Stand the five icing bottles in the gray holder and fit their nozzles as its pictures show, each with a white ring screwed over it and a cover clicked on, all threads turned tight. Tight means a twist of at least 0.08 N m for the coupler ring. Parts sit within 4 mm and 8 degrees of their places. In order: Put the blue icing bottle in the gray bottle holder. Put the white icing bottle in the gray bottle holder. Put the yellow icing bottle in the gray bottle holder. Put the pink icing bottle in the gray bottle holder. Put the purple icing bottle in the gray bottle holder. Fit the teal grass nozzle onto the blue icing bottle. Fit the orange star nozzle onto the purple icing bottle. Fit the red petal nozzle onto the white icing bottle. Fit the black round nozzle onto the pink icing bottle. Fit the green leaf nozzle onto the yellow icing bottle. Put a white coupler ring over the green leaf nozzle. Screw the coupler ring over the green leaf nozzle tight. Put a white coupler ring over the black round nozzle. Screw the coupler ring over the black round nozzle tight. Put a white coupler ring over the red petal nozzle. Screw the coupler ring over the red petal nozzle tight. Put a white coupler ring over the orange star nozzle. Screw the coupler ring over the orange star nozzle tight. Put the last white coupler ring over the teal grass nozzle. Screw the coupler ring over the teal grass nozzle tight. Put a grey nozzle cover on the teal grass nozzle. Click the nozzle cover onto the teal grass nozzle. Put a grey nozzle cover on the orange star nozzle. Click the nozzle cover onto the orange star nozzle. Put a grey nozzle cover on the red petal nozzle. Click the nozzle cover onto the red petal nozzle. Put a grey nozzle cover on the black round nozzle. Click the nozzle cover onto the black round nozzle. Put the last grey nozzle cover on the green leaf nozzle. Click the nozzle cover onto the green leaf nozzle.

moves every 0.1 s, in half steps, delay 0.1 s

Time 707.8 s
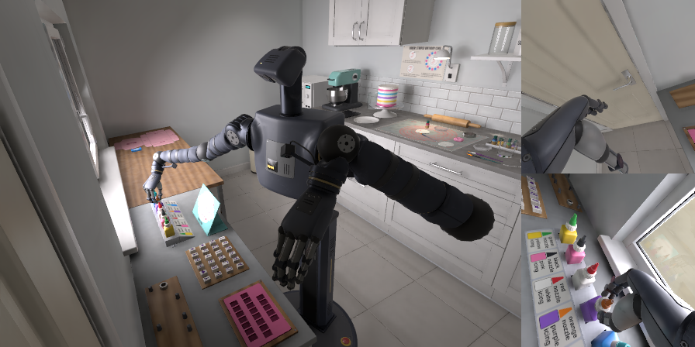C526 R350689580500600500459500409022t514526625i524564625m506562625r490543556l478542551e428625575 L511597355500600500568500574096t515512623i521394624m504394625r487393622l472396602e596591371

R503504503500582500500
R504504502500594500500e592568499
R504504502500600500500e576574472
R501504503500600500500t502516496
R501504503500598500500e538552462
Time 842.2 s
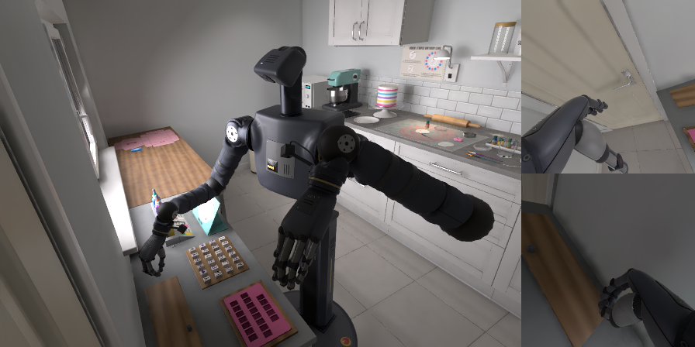C526 R391690454500600499437499423005t515535624i524557625m506555625r490541557l479541552e438655543 L511597355500600500568500574096t515512623i521394624m504394625r487393622l472396602e596591371

R476474601503534499500r499501499e530488561
R478476602502534501500
R477476603502534501500
R475474603503534499500
R475476603501534498500
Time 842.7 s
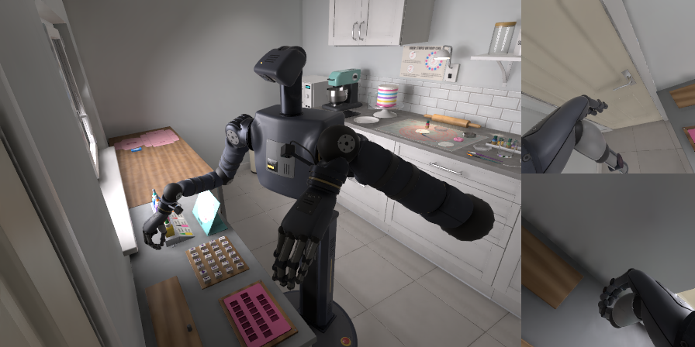C526 R384682482500600500415500447005t515535624i524557625m506555625r490542556l478542551e446651561 L511597356500600500568500574096t515512623i521394624m504394625r487393622l472396602e596591371

R475476603500534500500
R476476601502534501500
R476476601503534499500
R478476602501534498500
R477478603500534500500
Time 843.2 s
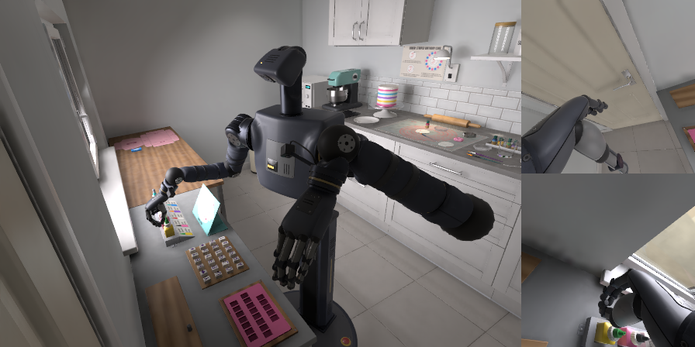C526 R378675511500600500403500478005t515535624i524557625m506555625r490542556l478542551e455647572 L511597356500600500568500574096t515512623i521394624m504394625r487393622l472396602e596591371

R474482604502534501500
R475488603502534501500
R478494595500534500500
R480500585500532500500
R484510561503526499500
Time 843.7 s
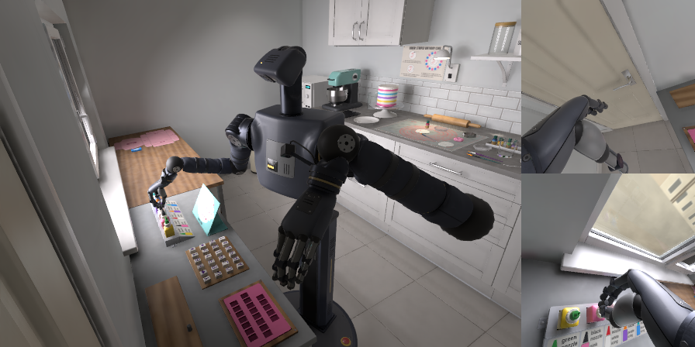C526 R371671539500600499401500510005t515535624i524557625m506555625r490542556l478542551e462645576 L511597356500600500568500574096t515512623i521394624m504394625r487393622l472396602e596591371

R491518535503520499500t500507498i499497499m500496498r500501500
R496514514
hold
hold
hold
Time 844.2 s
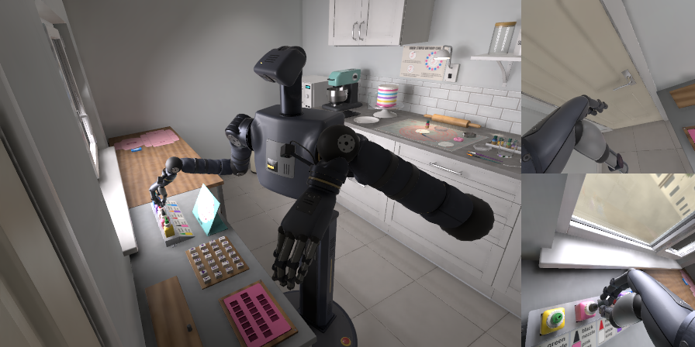C526 R370674546500600500402500522006t515535624i524557625m507555625r490543556l478542551e463646575 L511597356500600500568500574096t515512623i521394624m504394625r487393622l472396602e596591371

R500508500502500510500
R499518502503500514500
R502522501502500510500
R502522501
R500520500
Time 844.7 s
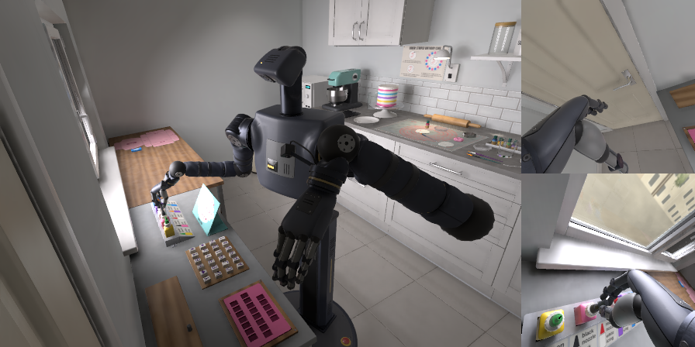C526 R369678546493600502403493522006t515535624i524557625m507555625r490543556l478542551e468648574 L511597356500600500568500574096t515512623i521394624m504394625r487393622l472396602e596591371

R500518500
R500512500
R500508500e500498504
hold
hold
